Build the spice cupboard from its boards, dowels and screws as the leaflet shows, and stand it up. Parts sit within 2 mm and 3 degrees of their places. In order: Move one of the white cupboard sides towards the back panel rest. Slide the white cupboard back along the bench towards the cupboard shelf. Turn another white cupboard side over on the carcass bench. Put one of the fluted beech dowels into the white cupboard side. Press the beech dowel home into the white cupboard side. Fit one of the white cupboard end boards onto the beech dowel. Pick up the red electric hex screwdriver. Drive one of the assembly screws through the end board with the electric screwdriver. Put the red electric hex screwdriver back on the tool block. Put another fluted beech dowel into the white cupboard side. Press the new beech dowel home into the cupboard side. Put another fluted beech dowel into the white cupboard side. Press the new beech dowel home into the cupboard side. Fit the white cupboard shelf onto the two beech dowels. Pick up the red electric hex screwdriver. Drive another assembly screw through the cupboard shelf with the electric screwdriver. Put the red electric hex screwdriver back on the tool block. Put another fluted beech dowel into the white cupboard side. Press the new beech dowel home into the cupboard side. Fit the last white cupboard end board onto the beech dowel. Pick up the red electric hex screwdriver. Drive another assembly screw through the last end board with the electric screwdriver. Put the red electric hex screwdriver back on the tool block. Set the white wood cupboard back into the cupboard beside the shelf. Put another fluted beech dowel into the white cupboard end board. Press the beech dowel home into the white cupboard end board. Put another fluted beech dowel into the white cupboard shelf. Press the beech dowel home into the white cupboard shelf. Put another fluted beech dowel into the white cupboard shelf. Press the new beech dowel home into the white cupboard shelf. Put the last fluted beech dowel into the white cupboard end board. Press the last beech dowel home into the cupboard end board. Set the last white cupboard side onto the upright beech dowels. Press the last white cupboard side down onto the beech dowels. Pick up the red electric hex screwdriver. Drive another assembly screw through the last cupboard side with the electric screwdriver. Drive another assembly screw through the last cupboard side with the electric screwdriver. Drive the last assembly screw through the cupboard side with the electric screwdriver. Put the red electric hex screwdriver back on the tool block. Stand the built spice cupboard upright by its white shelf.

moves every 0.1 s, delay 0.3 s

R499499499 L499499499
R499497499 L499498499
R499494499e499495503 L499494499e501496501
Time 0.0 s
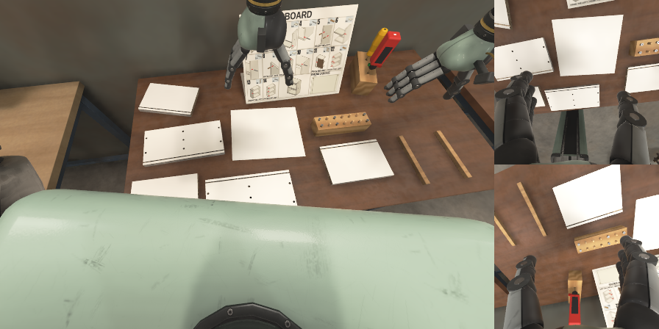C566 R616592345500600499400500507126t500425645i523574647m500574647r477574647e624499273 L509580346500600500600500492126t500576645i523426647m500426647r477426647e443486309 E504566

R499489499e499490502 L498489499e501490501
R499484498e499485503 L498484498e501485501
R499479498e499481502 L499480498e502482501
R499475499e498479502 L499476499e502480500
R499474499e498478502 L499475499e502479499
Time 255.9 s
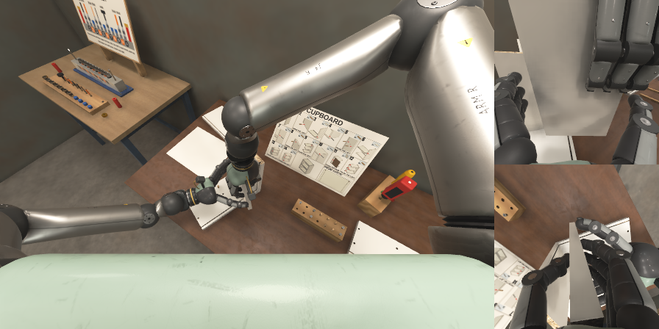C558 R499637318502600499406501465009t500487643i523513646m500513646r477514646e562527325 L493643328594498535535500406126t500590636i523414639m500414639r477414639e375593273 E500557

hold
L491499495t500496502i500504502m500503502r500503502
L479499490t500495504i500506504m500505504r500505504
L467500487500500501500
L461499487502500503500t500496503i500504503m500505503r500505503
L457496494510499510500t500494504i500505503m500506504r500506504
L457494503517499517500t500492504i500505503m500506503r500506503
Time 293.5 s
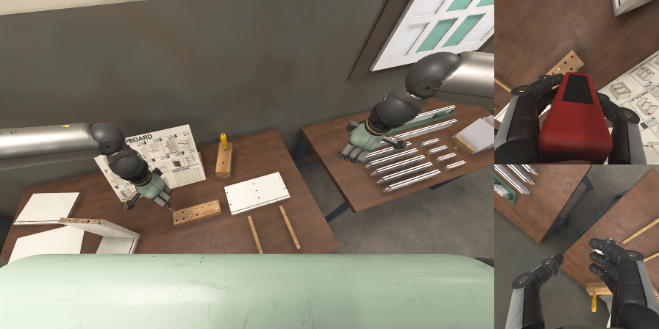C558 R589624348508597524457525413040t500470645i523528646m500528646r477527646e634530283 L423659319502600499412502547035t500525644i523474646m500473647r477512637e367551284 E500557

hold
L500499498
L500501497
L500503497
L500503498
L500503499
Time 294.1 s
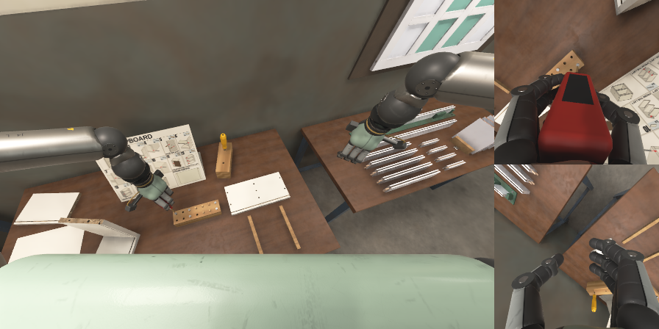C558 R589624348508597524457525413040t500470645i523528646m500528646r477527646e634530283 L423661319502600499412502547035t500525644i523474646m500473647r477512637e368552285 E500557

L500503499
L500503499
L500504499
L500504499
L500504499
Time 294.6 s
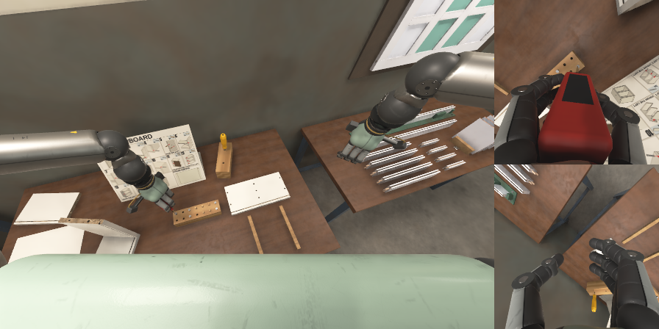C558 R589624348508597524457525413040t500470645i523528646m500528646r477527646e634530283 L423663318502600499412502547035t500525644i523474646m500473647r477512637e368553285 E500557

hold
hold
L499498498
L500491498500500500500
L500483499
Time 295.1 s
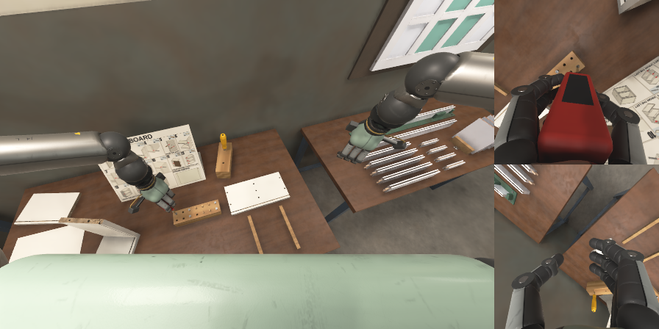C557 R589624348507597524457525413040t500470645i523528646m500528646r477527646e633530284 L423665319502600499412502547035t500525644i523474646m500473647r477512637e368554286 E500557

L500482499
L501483498
L501483498
L500482499
L500480500
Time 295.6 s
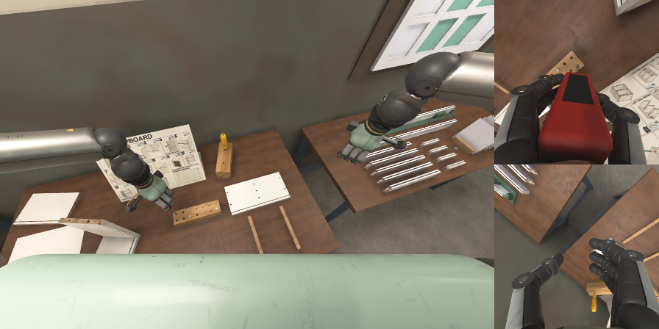C558 R589624348508597524457525413040t500470645i523528646m500528646r477527646e634530283 L423660318502600499412502548035t500525644i523474646m500473647r477512637e367552284 E500557

L500481500e500490499
L500484499e499491499
L500490499e502495502
hold
hold
